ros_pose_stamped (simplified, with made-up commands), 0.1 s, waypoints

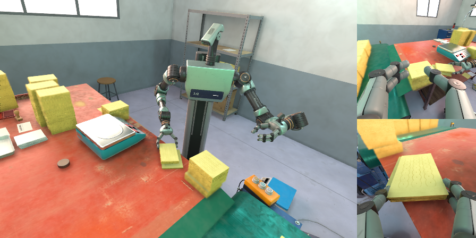R 375 -239 807, 87 17 -46, 19 -98 0, 101, tips 0 -59 146, 12 60 147, -12 59 147. L 600 197 1100, 30 -92 -25, -95 -31 0, 30, tips 0 24 146, 12 -23 147, -12 -23 147. Camera 1373 -211 1591, -87 2 -50, -2 100 9
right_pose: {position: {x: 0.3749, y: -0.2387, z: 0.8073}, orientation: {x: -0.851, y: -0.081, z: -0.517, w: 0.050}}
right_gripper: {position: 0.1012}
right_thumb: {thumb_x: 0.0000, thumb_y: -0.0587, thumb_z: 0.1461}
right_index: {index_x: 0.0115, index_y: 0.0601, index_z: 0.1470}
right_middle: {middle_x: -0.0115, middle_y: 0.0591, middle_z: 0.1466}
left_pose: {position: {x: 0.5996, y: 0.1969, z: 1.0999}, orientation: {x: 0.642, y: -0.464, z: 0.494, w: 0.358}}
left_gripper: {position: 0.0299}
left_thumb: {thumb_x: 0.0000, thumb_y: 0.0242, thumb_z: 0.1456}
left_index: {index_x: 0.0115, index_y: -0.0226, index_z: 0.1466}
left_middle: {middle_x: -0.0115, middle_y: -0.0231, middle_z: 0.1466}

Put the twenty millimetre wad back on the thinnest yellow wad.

right_pose: {position: {x: 0.3757, y: -0.2388, z: 0.8024}, orientation: {x: -0.852, y: -0.085, z: -0.515, w: 0.053}}
right_gripper: {position: 0.0866}
right_thumb: {thumb_x: 0.0000, thumb_y: -0.0466, thumb_z: 0.1471}
right_index: {index_x: 0.0115, index_y: 0.0460, index_z: 0.1480}
right_middle: {middle_x: -0.0115, middle_y: 0.0509, middle_z: 0.1476}
left_pose: {position: {x: 0.6000, y: 0.1960, z: 1.1002}, orientation: {x: 0.641, y: -0.468, z: 0.491, w: 0.360}}
left_gripper: {position: 0.0311}
left_thumb: {thumb_x: 0.0000, thumb_y: 0.0241, thumb_z: 0.1456}
left_index: {index_x: 0.0115, index_y: -0.0221, index_z: 0.1462}
left_middle: {middle_x: -0.0115, middle_y: -0.0226, middle_z: 0.1470}
